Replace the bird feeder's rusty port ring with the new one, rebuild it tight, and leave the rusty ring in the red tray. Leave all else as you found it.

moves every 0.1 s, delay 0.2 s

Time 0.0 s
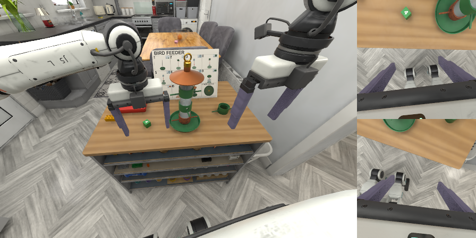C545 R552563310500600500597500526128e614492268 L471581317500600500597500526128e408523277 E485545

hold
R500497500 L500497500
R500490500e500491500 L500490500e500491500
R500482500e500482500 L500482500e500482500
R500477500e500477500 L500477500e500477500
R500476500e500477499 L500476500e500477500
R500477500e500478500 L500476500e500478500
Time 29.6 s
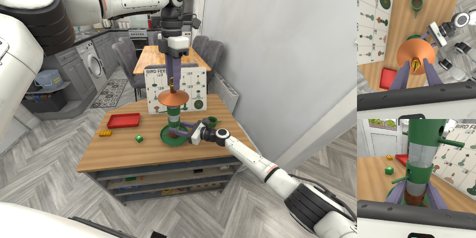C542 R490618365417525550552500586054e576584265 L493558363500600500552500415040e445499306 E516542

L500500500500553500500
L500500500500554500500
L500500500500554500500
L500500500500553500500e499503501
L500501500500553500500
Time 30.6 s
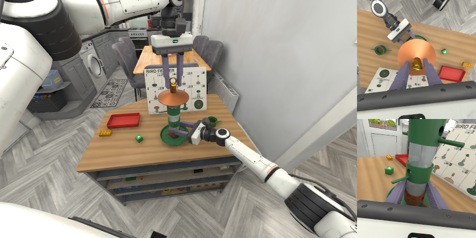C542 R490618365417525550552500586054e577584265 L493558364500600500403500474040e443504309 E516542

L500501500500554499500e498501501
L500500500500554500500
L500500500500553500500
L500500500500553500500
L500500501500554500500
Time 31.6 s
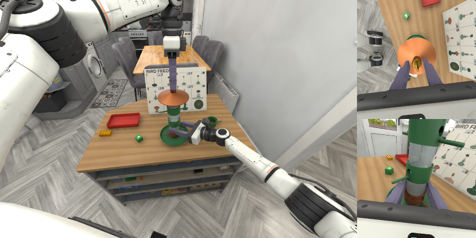C542 R490618365417525550552500586054e577584265 L493558364500600500519500598040e442508311 E516542

L499500500500553500500
L500500500500553500500
L500500500500554500500e502500501
L500501500500554501475
L500500500500553500500
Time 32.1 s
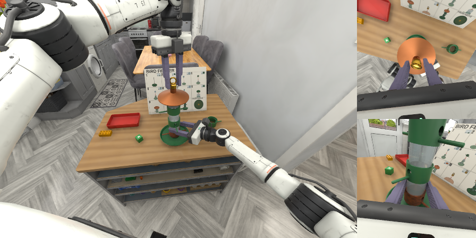C542 R490618365417525550552500586054e577584265 L493558364500600500593500536040e442509311 E516542

L500500500500550500500
L500500500500534500500
L501500500500516500500
L501500500500506500500
L501500500500498500500
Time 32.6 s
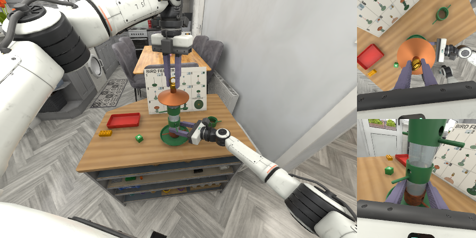C542 R490618365417525550552500586054e577584265 L492558364500600500590500457027e442510312 E516542

L501500500500477500500
L501500500500456500500
L501500500500447500500
L501500500500446500500e502495499
L501500500500446500500
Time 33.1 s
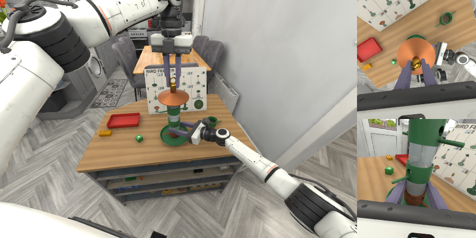C542 R490618365417525550552500586054e577584265 L492558364500600500600500497027e442510312 E516542

L501500500500446500500
L501500500500446500500
L500500500500446500500
L500500500499446500500
L500500499499446500500
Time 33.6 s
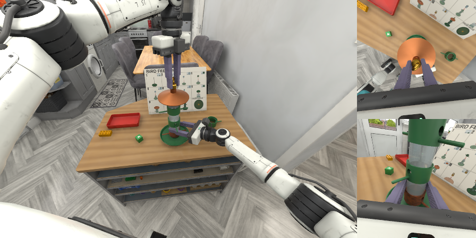C542 R490618365417525550552500586054e577584265 L493558364500600500555500583027e442508311 E516542

L500500499500446500500e500494498
L500500499500446500500
L500500499499446500500
L500500499499446500500
L500500499500446500500
